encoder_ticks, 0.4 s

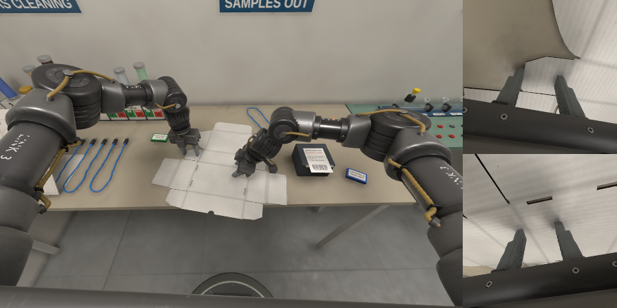R joints 80 17 -96 95 -55 -15 82, 541 -3 20, 19 40 -90, -97 20 -12, 44. L joints 93 16 -119 68 -61 16 -44, 622 193 16, 0 -8 -100, -14 -99 8, 47. Torso joints 699. Base. Head 2 49. Camera 125 3 592, 65 2 -76, 4 -100 0
2954,2243,951,3125,1425,1876,2975,44,3104,2234,693,2816,1356,2231,1552,47,699,0,0,2048,2071,2610

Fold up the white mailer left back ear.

2942,2237,941,3114,1437,1862,2961,45,3119,2283,740,2827,1375,2312,1524,45,698,0,0,2048,2072,2610
